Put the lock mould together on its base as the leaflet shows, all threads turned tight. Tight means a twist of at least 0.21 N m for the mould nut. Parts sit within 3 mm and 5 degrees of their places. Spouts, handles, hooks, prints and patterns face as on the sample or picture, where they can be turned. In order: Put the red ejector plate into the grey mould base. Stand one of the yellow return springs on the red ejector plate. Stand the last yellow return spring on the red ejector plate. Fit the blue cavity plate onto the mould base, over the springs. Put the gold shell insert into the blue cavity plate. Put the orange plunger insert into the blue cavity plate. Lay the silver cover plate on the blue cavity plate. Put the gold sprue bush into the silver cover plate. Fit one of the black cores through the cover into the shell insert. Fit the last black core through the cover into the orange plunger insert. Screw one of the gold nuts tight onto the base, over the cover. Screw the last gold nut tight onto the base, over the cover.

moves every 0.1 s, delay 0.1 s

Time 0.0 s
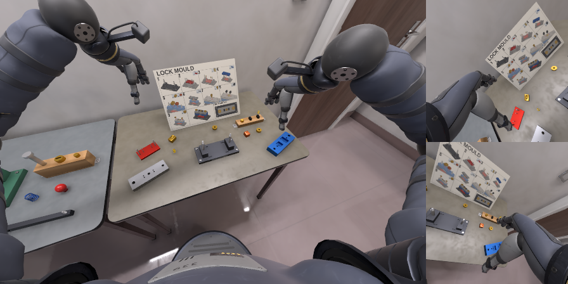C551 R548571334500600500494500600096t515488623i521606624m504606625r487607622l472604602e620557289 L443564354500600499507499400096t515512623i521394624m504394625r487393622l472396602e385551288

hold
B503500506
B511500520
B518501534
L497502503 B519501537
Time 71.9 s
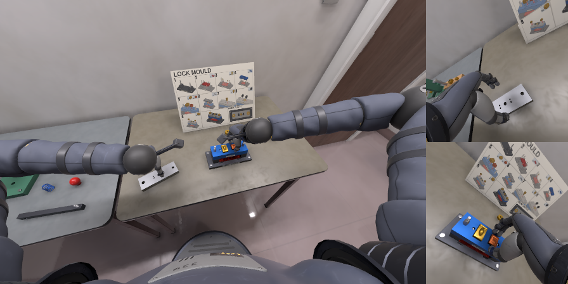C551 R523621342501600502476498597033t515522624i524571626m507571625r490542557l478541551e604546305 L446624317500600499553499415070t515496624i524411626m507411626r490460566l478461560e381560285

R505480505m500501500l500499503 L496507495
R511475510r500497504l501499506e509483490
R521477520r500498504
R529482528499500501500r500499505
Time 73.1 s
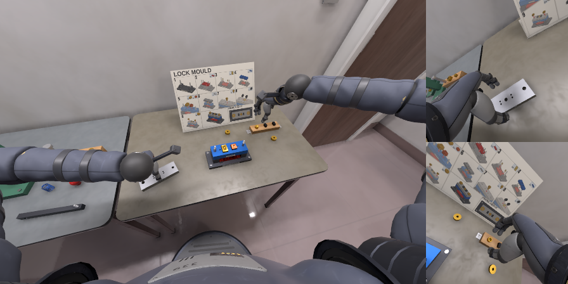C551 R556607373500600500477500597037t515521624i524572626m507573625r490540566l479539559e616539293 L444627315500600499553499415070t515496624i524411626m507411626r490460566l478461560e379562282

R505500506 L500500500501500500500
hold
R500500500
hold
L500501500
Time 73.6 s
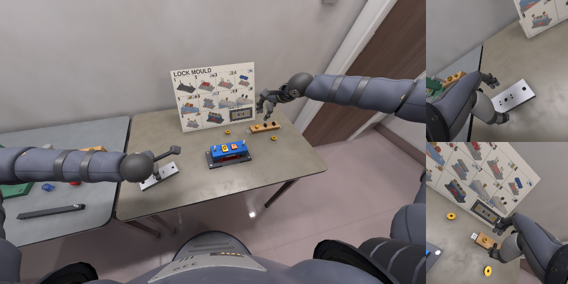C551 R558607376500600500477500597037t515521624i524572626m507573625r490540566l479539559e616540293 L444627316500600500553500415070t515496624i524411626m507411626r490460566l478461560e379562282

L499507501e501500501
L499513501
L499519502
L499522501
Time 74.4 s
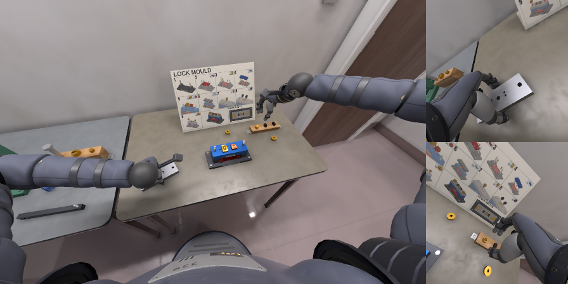C551 R558607376500600500477500597037t515521624i524572626m507573625r490540566l479539559e616540293 L443639316500600500554500416070t515496624i524411626m507411626r490460566l478461560e380567282

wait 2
Lt500494500i500504500m500505500
hold
Lm500505500
Lt500495500i500504500m500505500
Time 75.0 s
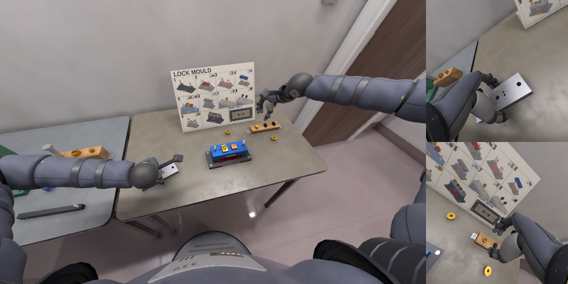C551 R558607376500600500477500597037t515521624i524572626m507573625r490540566l479539559e616540293 L443639316500600500553500415063t515492624i524414626m507414626r490460566l478461560e381568282

Li500504500m500505500
Lt500496500i500504500m500505500
Lt500496500i500505500m500501500
Lt500501500i500505500
Lt500494500i499503500m500505499
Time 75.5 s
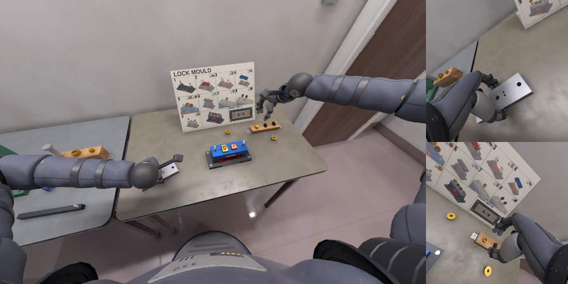C551 R558607376500600500477500597037t515521624i524572626m507573625r490540566l479539559e616540293 L443639316500600500553500415054t515488624i524419626m507419626r490460566l478461560e381568282

Lt501478497i499509499m499512497r500499498l501500498
Lt502464491i498516497m499518495r500500497
Lt503461489i498519497m499519495r500500497l501500497
L500496500t503461488i498520496m499521494r500500497
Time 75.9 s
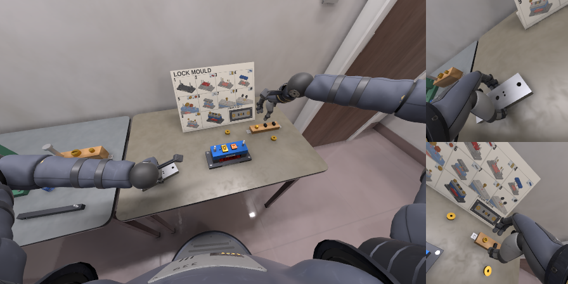C551 R558607376500600500477500597037t515521624i524572626m507573625r490540566l479539559e616540293 L443639316500600500553500415050t515485624i524420626m506420625r490460564l479461558e380568282

L500489500r500500497l501500497
L505478502500501500500i499521496r500500497e502487505
L515468505500502500500m500521494r500500497l500500498e509482514
L526463509500503500500r500499497l500500498
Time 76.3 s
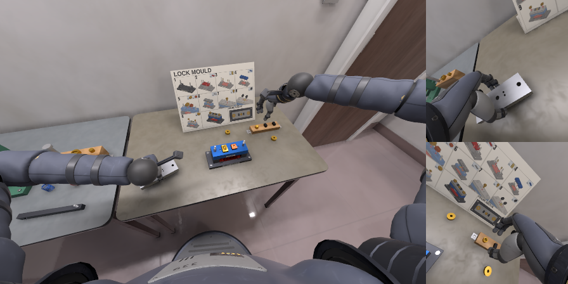C551 R558607376500600500477500597037t515521624i524572626m507573625r490540566l479539559e616540293 L444634316500600500553500415050t515485624i523420626m506420625r490460561l479461555e381565283

L536465511500505500500
L541470513500506500500r500499498l500499498
L543475515500506500500
L545478515500506500500e539488529
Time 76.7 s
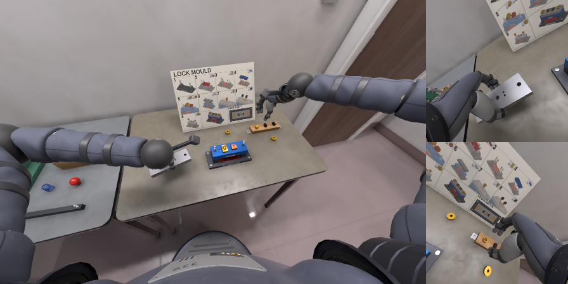C551 R558607376500600500477500597037t515521624i524572626m507573625r490540566l479539559e616540293 L461619322500600500546500411050t515485624i524420626m506420625r490459557l479460552e391560294

Re500500500 L546480515500506500500r499499499l500499499
L547482515500506500500
L547484516500506500500
L547487515500506500500r500498499l500499499
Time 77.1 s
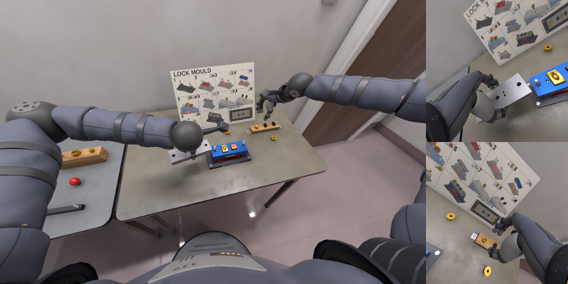C551 R558607376500600500477500597037t515521624i524572626m507573625r490540566l479539559e616540293 L481611329499600499538500407050t515485624i524420626m506420625r490458556l478459551e408555305

L548488516501507499500
L549491516501507499500
L549493516501506500500e543496509
L545498514500505500500e540497506
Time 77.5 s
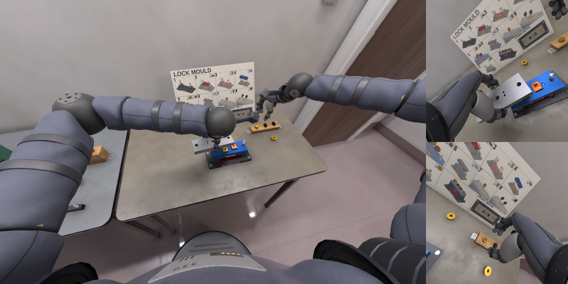C551 R558607376500600500477500597037t515521624i524572626m507573625r490540566l479539559e616540293 L503607336500600500528500404050t515485624i524420626m506420625r490457556l478458551e427554311

L538505512500504500500e534502503
L526510509501503499500e523507501
L512512505e510508500
L503510501e503505500
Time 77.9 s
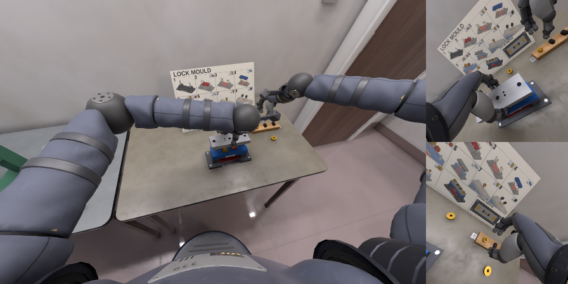C551 R558608376500600500477500597037t515521624i524572626m507573625r490540566l479539559e615541293 L518610341499600500523500403050t515485624i524420626m506420625r490457556l478458551e442555313

L500505499e500503500
Le498501500
hold
hold
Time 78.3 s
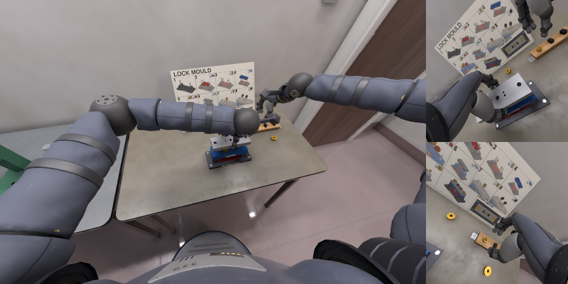C551 R558607376500600500477500597037t515521624i524572626m507573625r490540566l479539559e616540293 L518612341500600500523500403050t515485624i524420626m506420625r490457556l478458551e443556313

hold
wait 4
Rt500503500i500498500m499499500 L499499500
Rt500510499i499494499m499496499r500501498l500501499 L499500501499500499500
Rt500504500i499497500m500498500r500500499l500501500 L500501501
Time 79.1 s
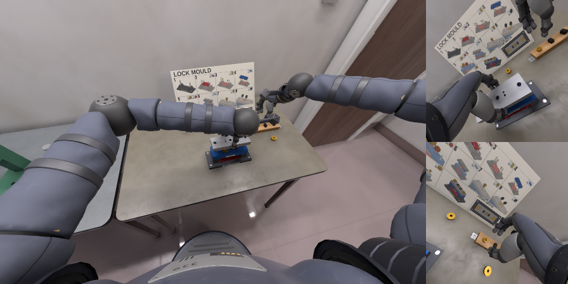C551 R558607376500600500477500597034t515522624i524571626m506572625r490540566l479539559e616540293 L518612341500600500523500403050t515485624i524420626m506420625r490457556l478458551e443556313

Rt500499500i500501500r500500501 L500502500
Ri500502500r500500501l500500501 L500504499
L500504499
L500504499
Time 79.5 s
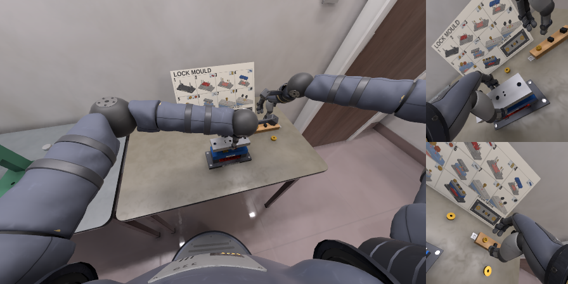C551 R558607376500600500477500597031t515524624i523570625m507571625r490540566l479540560e616540293 L518614341501600499523499403050t515485624i524420626m506420625r490457556l478458551e443558313

L500504500
L500504500
L500504499
L500504499
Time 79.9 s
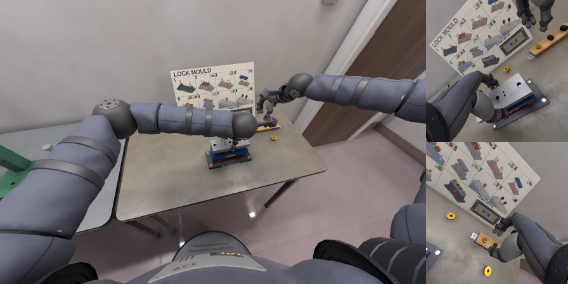C551 R558607376500600500477500597032t515523624i523570625m507571625r490540566l479539560e616540293 L518616341501600499523499403050t515485624i524420626m506420625r490457556l478458551e443559313

L500504500
L499503500
L500503500
L500504500e500500500
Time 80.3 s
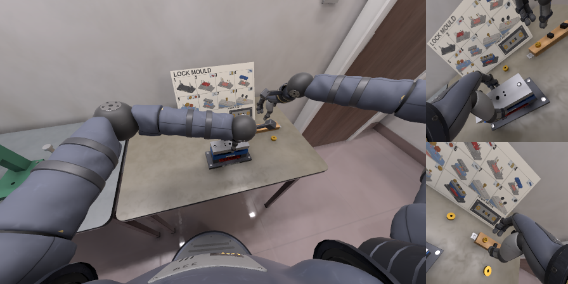C551 R558607376500600500477500597032t515523624i523570625m507571625r490540566l479539560e616540293 L518618341501600499523499403050t515485624i524421626m506420625r490457556l478458551e443560313

L500504500e501500500
L500504500e501501500
L500504500e502501500
L500503500
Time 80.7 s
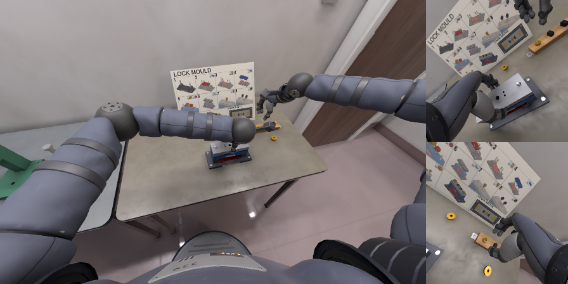C551 R558607376500600500477500597032t515523624i523570625m507571625r490540566l479539560e616540293 L518621341501600499523499403050t515485624i524421626m506421625r490457556l478458551e443561313

hold
hold
R501506503 L500502500t503470492i498515497m500515496
R501514506501500500500 Lt501489499i499505499m500505499
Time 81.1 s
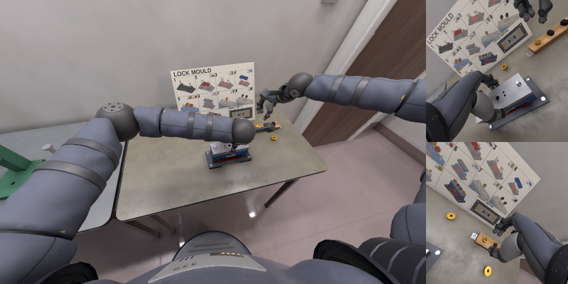C551 R558607376500600500477500597032t515523624i523570625m507571625r490540566l479539560e616540293 L518621341501600499523499403050t515485624i524421626m506421625r490457556l478458551e443561313

R502525511502500500500 L500501500499500500500t500501500i500499500m500499500
R503531515502500501500 Lt500502500i501498500m500498500
R503527513502500501500 L500500499t500503500i500497500m500497500
R502517508e495507506 L500498499t500503500i500496500m500496500
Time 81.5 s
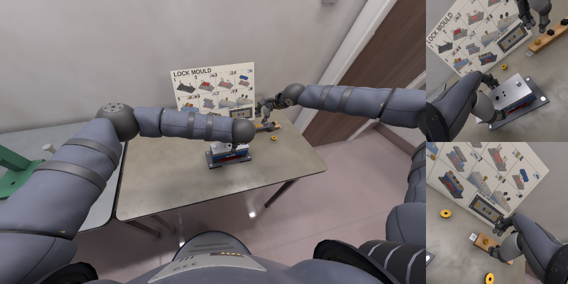C551 R559619381499600502477498597032t515523624i523570625m507571625r490540566l479539560e614545296 L518622341501600499523499403055t515489624i524419625m507419625r490457556l478458551e443561313

R501507503e497501503 L499492499t500509500i500491500m500491500r500502504l501502504
L499485500t500506500i500494500m500494500l500501503
L498478501t500503500i500498500m500498500r500502507l501502506
L494473503t500499500r500500504l500501503
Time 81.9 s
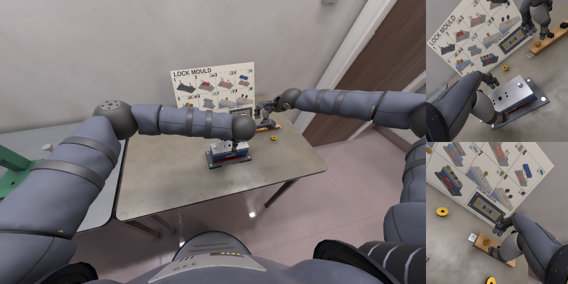C551 R560622383499600503477497597032t515523624i523570625m507571625r490540566l479539560e612547298 L518617341501600499523499403069t515495624i524411625m507411625r490459559l478459554e443560313

L481473509r500500504l500500503
L467476516r500500502l500500502e470485499
L459480520r500500502e464486496
R499500500 L456484522r500500502e461488493
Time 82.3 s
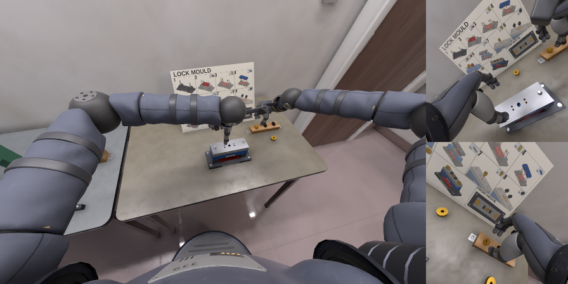C551 R559622383499600503477497597032t515523624i523570625m507571625r490540566l479539560e612547298 L508606346501600499523499403067t515494624i524412625m507412625r490459564l478460558e435554313

L454488523l501500501
L454489523501500501500r500501501
L454489524
L453492523l500501501
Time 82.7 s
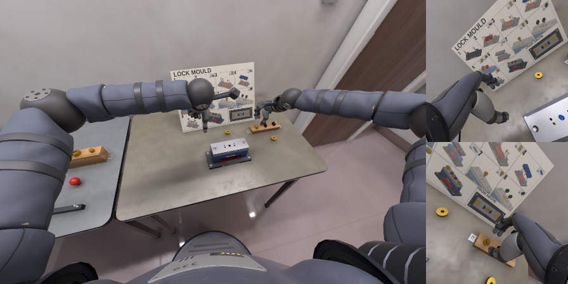C551 R559622383499600503477497597032t515523624i523570625m507571625r490540566l479539560e612547298 L488601357500600499523499403067t515494624i524412625m507412625r490459566l479460559e418550309

L453493523e470494486
L453493524
L453493524
L454494523
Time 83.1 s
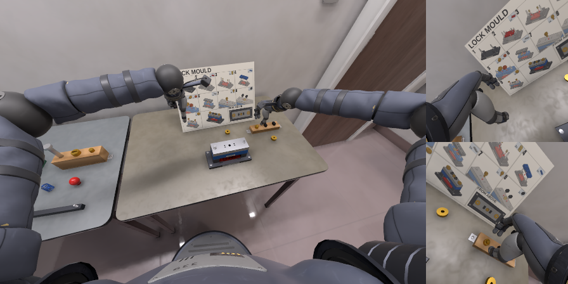C551 R559621383499600503477497597032t515523624i523570625m507571625r490540566l479539560e612546298 L467597367500600499523499403067t515494624i524412625m507412625r490460566l478461560e404548303

L455495522
L459496520
L470497515
L482498509501500501500e495496496
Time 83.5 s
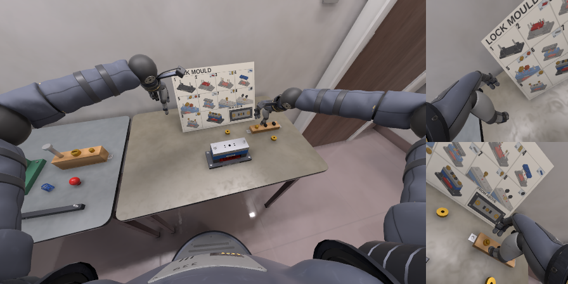C551 R560621383499600503477497597032t515523624i523570625m507571625r490540566l479539560e613546298 L448595377501600499523499403067t515494624i524412625m507412625r490460566l478461560e395549297

L492499504
hold
hold
R500506501
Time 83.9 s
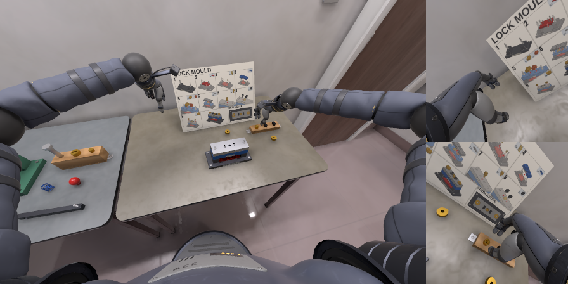C551 R559621383499600503477497597032t515523624i523570625m507571625r490540566l479539560e612546298 L445594379500600500523500403067t515494624i524412625m507412625r490460566l478461560e394548296

R500513502
R500520502
R500523502501500500500
R500521501
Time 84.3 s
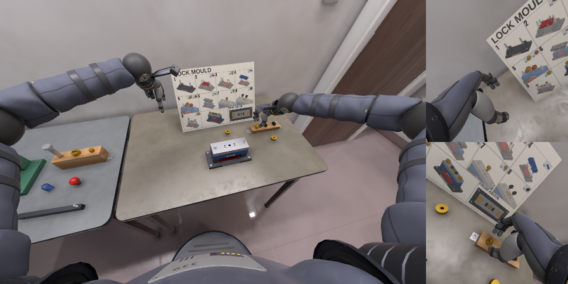C551 R560628383499600503477497597032t515523624i523570625m507571625r490540566l479539560e611549299 L445595378500600500523500403067t515494624i524412625m507412625r490460566l478461560e394548296

R500514500e496505504
R500507500
hold
hold
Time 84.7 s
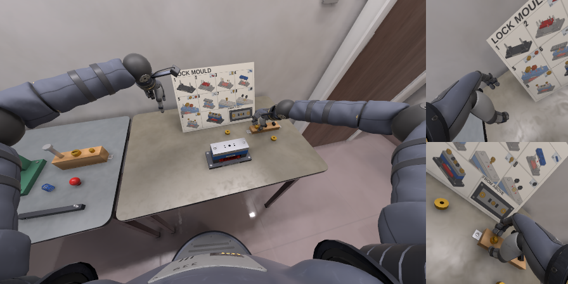C551 R559634384499600504477496597032t515523624i523570625m507571625r490540566l479539560e610552300 L445595378500600500523500403067t515494624i524412625m507412625r490460566l478461560e394548296

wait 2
Rt500504500i500497500m500496500
Rt500505500i500496500m500495500
Ri500496500m500495500
Rt500504500i500496500m500495500
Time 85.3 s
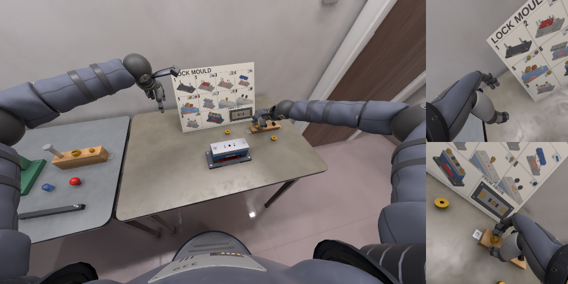C551 R559634384499600504477496597026t515526624i523568625m507568625r490540566l479539560e610552300 L445595378500600500523500403067t515494624i524412625m507412625r490460566l478461560e394548296

Rt500503500i500496500m500495500
Rt500499500i500496500m500495500
Ri500496500m500495500
Ri500495500m499500500
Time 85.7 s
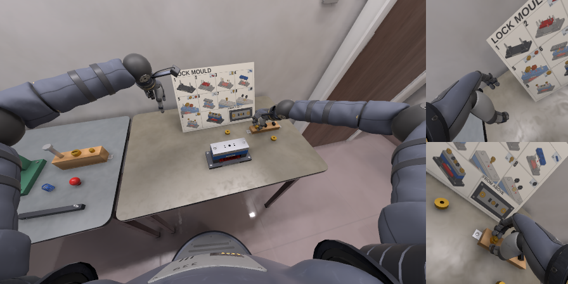C551 R560634384499600504477496597019t515529624i523563625m507562625r490540566l479539560e610552300 L445595378500600500523500403067t515494624i524412625m507412625r490460566l478461560e394548296

Rt500501500i500499500m500499500
Rt500509498i500497499m500496498r500500499l500500499
Rt502520495i499492497m500490496r500500497l500500497
Rt503528489i498487495m499486493l501500497
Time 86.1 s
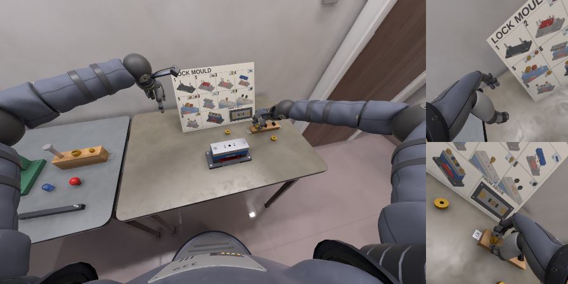C551 R559634384499600504477496597015t515531624i524561625m507560625r490540566l478540559e610552300 L445595378500600500523500403067t515494624i524412625m507412625r490460566l478461560e394548296

Rt503527489i497486494m499486493r500500497
Rt503527489i497485494m499485493r500500497l501501498
R500498500l501500498
R500493500r500500497l500500498
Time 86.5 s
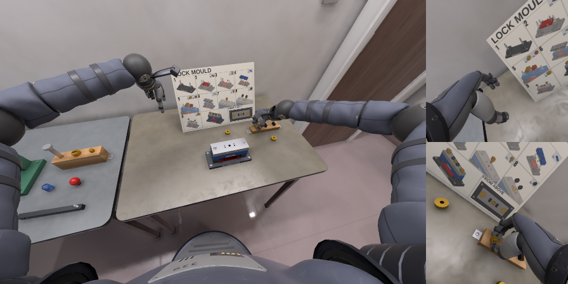C551 R560634384499600504477496597011t516534623i523560625m507559625r490540562l479540556e610552300 L445595378500600500523500403067t515494624i524412625m507412625r490460566l478461560e394548296

R500486500t502526489r500500497l500500498
R499477499
R497470498r500501497l500501498
R490469490
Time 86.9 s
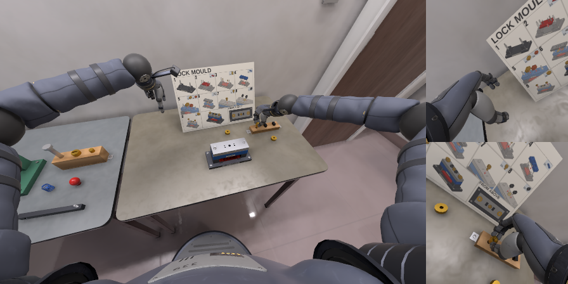C551 R559626383499600504477496597011t516534623i524560625m507559625r490540559l479540553e611550299 L445595378500600500523500403067t515494624i524412625m507412625r490460566l478461560e394548296

R482472481e504483494
R474477473m498484492r500501499l500501498e503485495
R469481468
R467484465
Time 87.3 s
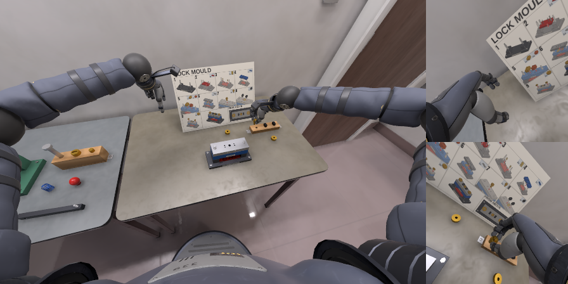C551 R550615374499600504477495597010t516534623i524560625m505558625r490541557l478541551e613543296 L445595378500600500523500403067t515494624i524412625m507412625r490460566l478461560e394548296

R467487464i497484494m501488493r499501499
R466490464
R466492464e490493508
R465494464e486492511
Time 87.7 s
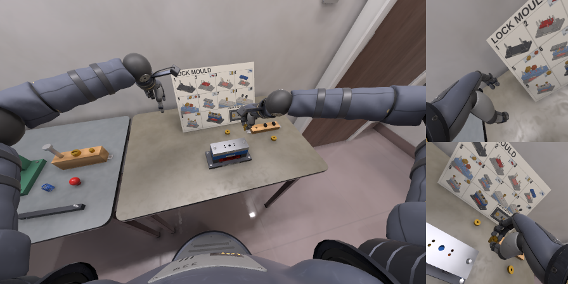C551 R535610358499600505477495597010t516534623i524561625m505557624r490542556l478542551e612541297 L445595378500600500523500403067t515494624i524412625m507412625r490460566l478461560e394548296

R466496464e483494513
R470499468e481498514
R476503474e482499513
R485508484t500525489i497483493m501488494r500501500
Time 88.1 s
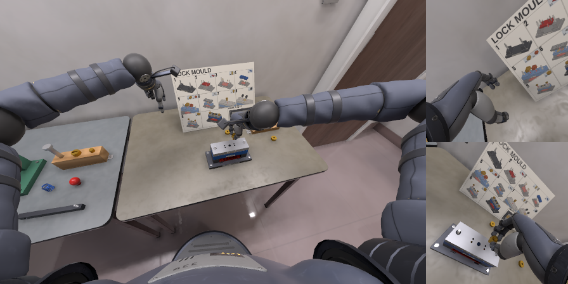C551 R521608344499600505477495597010t516534623i524561625m505557624r490542556l478542551e606539302 L445595378500600500523500403067t515494624i524412625m507412625r490460566l478461560e394548296

R493511493 L500500500
R498507498
Rt499522491i498485494m499489494
R500500500t498517494i498487496m499492496
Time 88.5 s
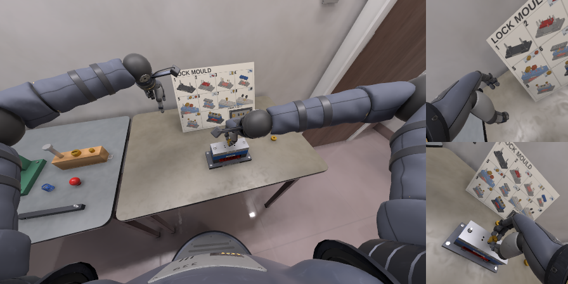C551 R518612341499600504477496597010t516534623i524561625m506557625r490543556l478542551e602540305 L445595378500600500523500403067t515494624i524412625m507412625r490460566l478461560e394548296

Rm500492496
hold
hold
hold
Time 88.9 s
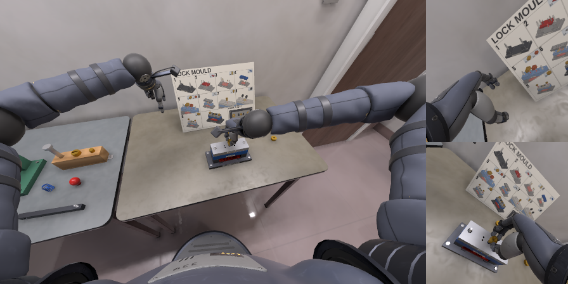C551 R518612341499600504477496597010t514533623i525560625m506558625r490543556l478542551e602540305 L445595379500600500523500403067t515494624i524412625m507412625r490460566l478461560e394548296

hold
hold
R501500500500500499500
R501501500501500498500t502518494
R500502501
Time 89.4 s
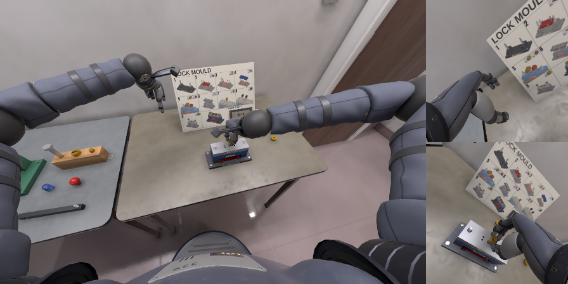C551 R519612341500600504477496597010t514533623i525560625m506558625r490543556l478542551e602540305 L445595379500600500523500403067t515494624i524412625m507412625r490460566l478461560e394548296

R500503500
R500504500
R500505500
R500505500
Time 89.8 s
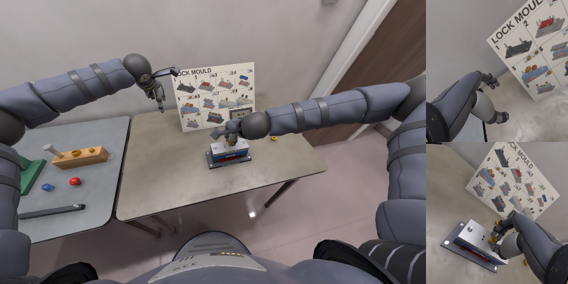C551 R519613341501600505477495597010t514533624i525560625m506558625r490543556l478542551e601541306 L445595379500600500523500403067t515494624i524412625m507412625r490460566l478461560e394548296

R500504500
R500504500
R500504500
R500504499
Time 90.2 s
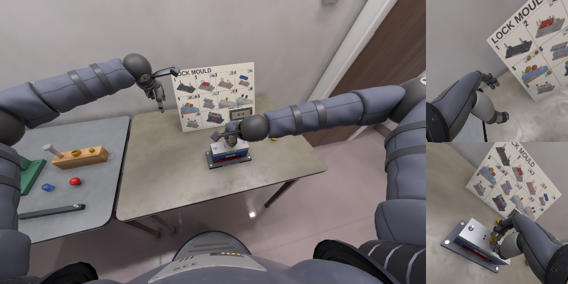C551 R519616341501600505477495597010t514533624i525560625m506558625r490543556l478542551e601542306 L445595379500600500523500403067t515494624i524412625m507412625r490460566l478461560e394548296

R500504499t503518493i497488495
R500504500
hold
hold
